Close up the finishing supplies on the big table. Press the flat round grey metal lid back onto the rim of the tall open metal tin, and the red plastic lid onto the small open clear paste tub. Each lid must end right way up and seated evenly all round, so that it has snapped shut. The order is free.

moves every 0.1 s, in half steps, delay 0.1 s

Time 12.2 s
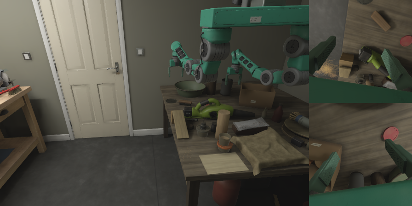C525 R663632623500600500400500493104e684589533 L542616640500600500600500506104e561573550

hold
B501501502
B505504508
B511509517
B517514526
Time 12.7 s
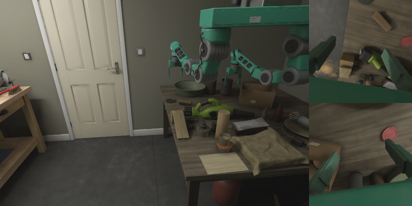C525 R661633624500600500400500492104e683589534 L539617640500600500600500508104e560573550

B522519533
B527523541
B531527548
B535531556
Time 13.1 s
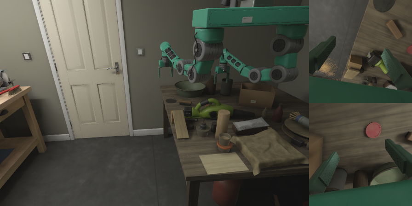C525 R638632636500600500402500481104e671589547 L515616638500600500598500519104e547573551

B538535561
B533539566
B522546572
B515552576
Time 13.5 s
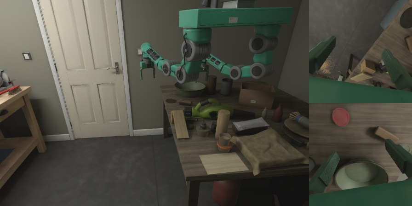C525 R595632648500600500407500463104e646589566 L474616628500600500593500536104e523573548

B518557580
B523558581
B529559583
B533558584
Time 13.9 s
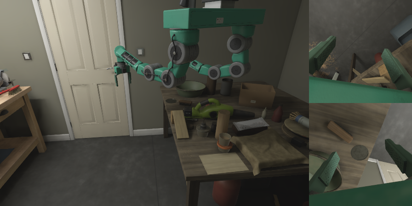C525 R539632640500600500418500442104e608589573 L426616591500600500582500558104e493573527

B538558585
B542555583
B544551581
B546547579
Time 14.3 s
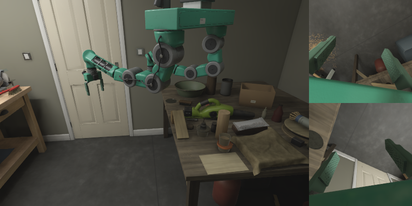C525 R480632624500600500435500424104e565589576 L383616549500600500565500576104e465573503

B546544575
B544540570
B541537566
B537534560
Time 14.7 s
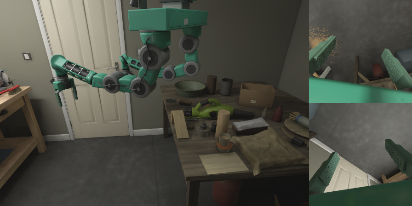C525 R431632604500600500453500412104e523589575 L353616509500600500547500588104e442573481

B533530553
B529526546
B525521539
B520517532
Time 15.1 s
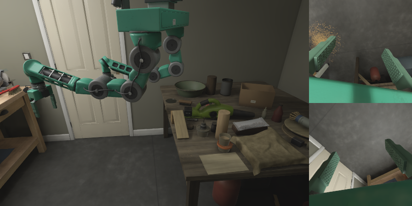C525 R400632584500600500467500406104e494589569 L337616478500600500533500594104e429573463

B515512523
B510508515
hold
hold
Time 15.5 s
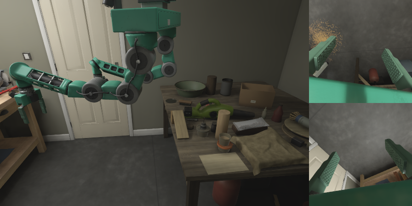C525 R389632575500600500473500404104e481589565 L332616465500600500527500596104e424573454

hold
hold
hold
R515514518499490497460
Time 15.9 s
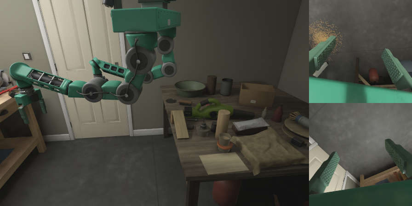C525 R389632575500600500473500404104e481589565 L333616466500600500527500596104e424573454

R530528537496480492460
R546542553494470487460
R550546560494466487500
R555548564494466487500
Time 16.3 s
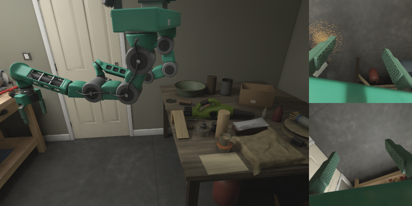C525 R396638583506600497488498401103e483590566 L333616466500600500527500596104e424573454

R557546565494466487460
R557544565494464485460
R559544565494464485460
R562544567494464487460
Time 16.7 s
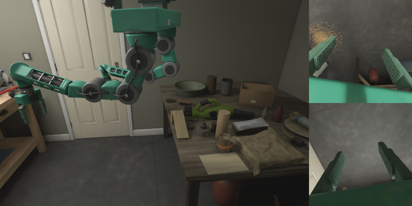C525 R407648596516599495513493401069e487590569 L333616466500600500527500596104e424573454

R564542567494464487461e513492513 Le500502500
R566540568494464485500
R566536570496464486500
R569534567495464488500
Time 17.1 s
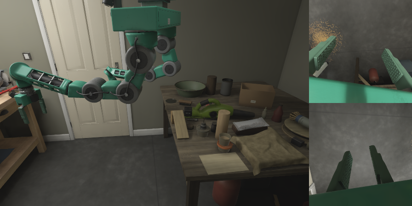C525 R420656610526596496537486408033e489589572 L333616466500600500527500596104e424573454

R571530565494464487500
R573528566494466485500
R573526566494466485500
R574526564494464487500
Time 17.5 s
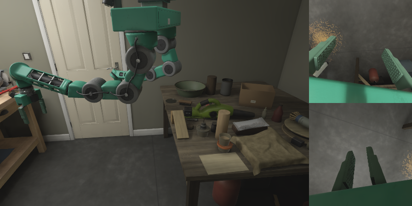C525 R435663624536593499556478421026e492589574 L333616466500600500527500596104e424574454

R576524563494464487500
R577522561496464486500
R578520559496464486500
R578518559494464487500
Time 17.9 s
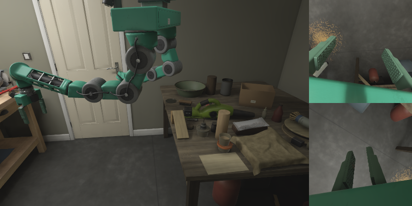C525 R451667636544590505572469438026e495589575 L333616466500600500527500596104e424574454

R579516560494464487500
R580514558494464485500
R579514553494464485500
R576512550495464488500
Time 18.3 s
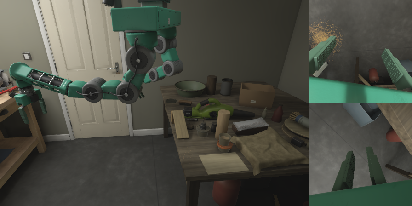C525 R467671648550586512582458460026e499590575 L333616466500600500527500596104e424574454

R573512547495464488500
R571510542494464485500
R569508539494464485500
R567506539495464488500
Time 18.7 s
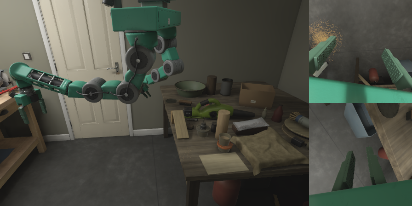C525 R482673657553582522585449484026e503591573 L333616466500600500527500596104e424574454

R569506535495464488500
R569504533494464485500
R570504531494464485500
R567504526494464487500
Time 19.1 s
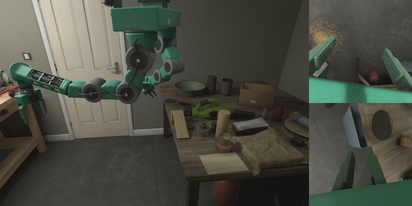C525 R496674665554578532581442508026e508592569 L333616466500600500527500596104e424574454

R563502520494466487500
R555500518494464485500
R551500517496464486500
R551502512494464487500
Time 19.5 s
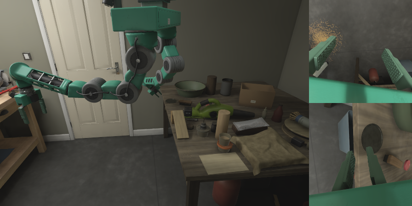C525 R509675669551575541570435530026e512592564 L333616466500600500527500596104e424574454

R551500510494464487500
R551496510495464488500
R550498508495466488500e508502463
R539500504495472488500
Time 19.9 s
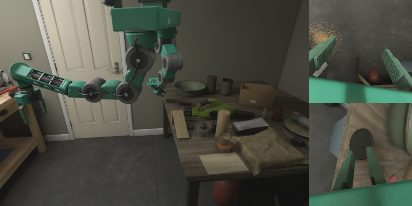C525 R519674671546573551554432549026e514591557 L333616466500600500527500596104e424574454

R526500504496480492500
R514498502499490496500
hold
hold
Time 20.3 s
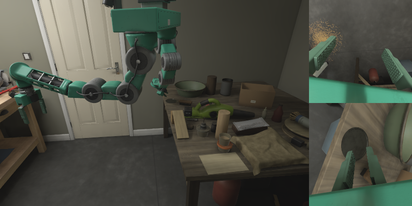C525 R524674672543572555545430556026e515591553 L333616466500600500527500596104e424574454

hold
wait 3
R502502501
hold
hold
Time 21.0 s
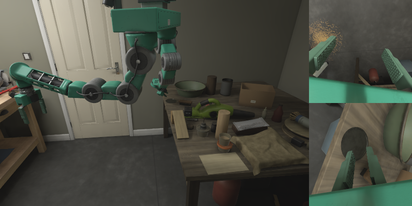C525 R524675672544572555545430556026e515591553 L333616466500600500527500596104e424574454

hold
R530514518
R560530536
R579544547
R578550546
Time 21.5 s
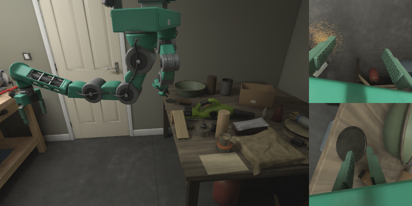C525 R530678675544572554545430556026e514593556 L333616466500600500527500596104e424574454

R555554531
R529552516
R508542502
R499528497
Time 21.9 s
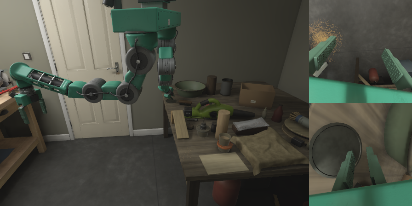C525 R542688682544572555545430556026e513597565 L333616466500600500527500596104e424574454

R486512498
R473510493
R458510493497500501500
R451510490
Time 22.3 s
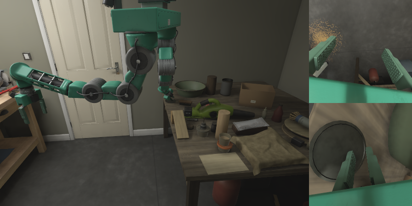C525 R540690683544571555544430556024e513598566 L333616466500600500527500596104e424574454

R454510491
R465506491
R478492495
R487480496500500500500
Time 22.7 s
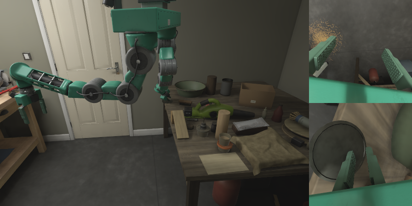C525 R532690682544571555544430556024e513598565 L333616466500600500527500596104e424574454

R482476492509500492500
R470484482520500485500
R461492472525500481500
R459492472528500478500
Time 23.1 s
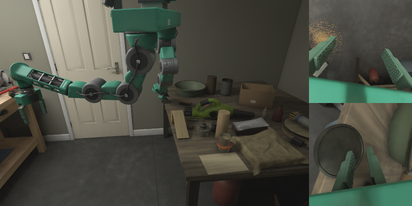C525 R526687679548564560540423550026e513600560 L333616466500600500527500596104e424574454

R456488473529500476500
R455490471528500478500
R455492471528500478500
R457498471528500478500
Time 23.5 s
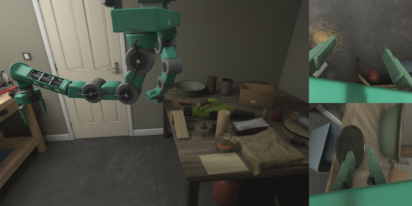C525 R519685674556545569528411536026e514603558 L333616466500600500527500596104e424574454

R462510475528500478500
R470520482528500478500
R482526490525500481500
R491526495519500485500
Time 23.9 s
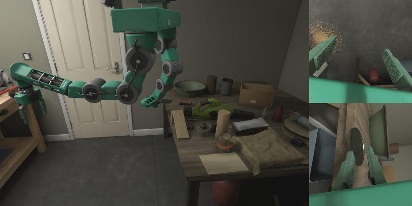C525 R511687669561521576513402517026e511608564 L333616466500600500527500596104e424574454

R498516499509500492500
hold
R502502501500500500500
hold
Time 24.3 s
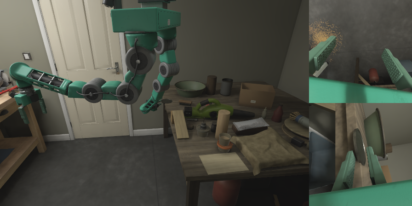C525 R510690668562510578507401508026e506610570 L333616466500600500527500596104e424574454

R500500500
R503502505503500497500
R512508514509500492500
R518510523511500491500
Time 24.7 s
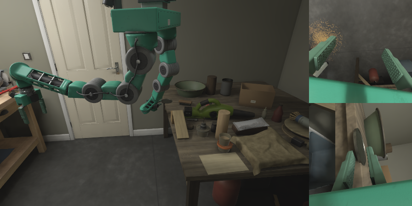C525 R510690668562509578506400507026e506611571 L333616466500600500527500596104e424574454

R522508528509500492500
R521506526506500496488
R520504521
R512502514
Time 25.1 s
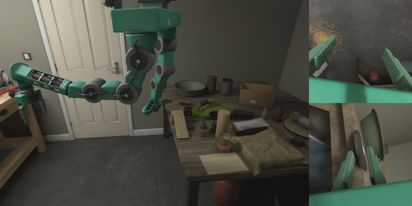C525 R514692674562500578500400500026e501611581 L333616466500600500527500596104e424574454

hold
R501500503
hold
R500500500500500500486
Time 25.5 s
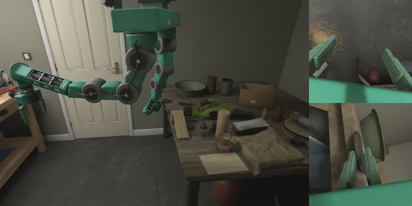C525 R516692676563500578500400500014e501611583 L333616466500600500527500596104e424574454

hold
hold
hold
hold
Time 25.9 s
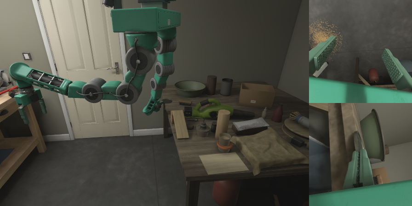C525 R516692676563500578500400500002e501611583 L333616466500600500527500596104e424574454

hold
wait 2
R504474501
R508448502
R515424501500498500500
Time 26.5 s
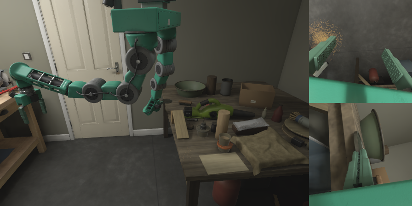C525 R516690676563500578500400500002e502611581 L333616466500600500527500596104e424574454

R516404501e553492408
R518388504503496499500
R520384504503494499500
R518386504503492499500
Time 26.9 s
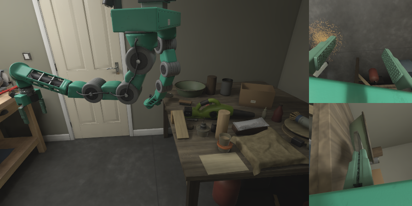C525 R519672676561501579501400501002e512609563 L333616466500600500527500596104e424574454

R515386505501492498500
R509386505501492498500
R502386507503492499500
R494388506503492499500
